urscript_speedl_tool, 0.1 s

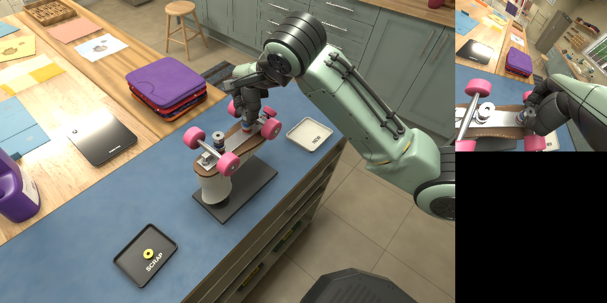R 34 439 486, 0 100 0, -30 0 95, 17, tips 19 38 148, 31 74 149, 8 74 149, -13 51 68. Camera 704, -2 76 64, 100 3 0

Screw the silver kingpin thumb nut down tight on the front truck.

speedl(in_tool([0.000, 0.000, 0.000, -0.02, 0.01, 1.36]), a=5)
rq_move(250)
set_thumb([-0.005, -0.030, 0.010])
set_index([0.004, 0.015, 0.005])
set_middle([0.000, 0.000, 0.000])
set_ring([0.000, 0.000, 0.000])
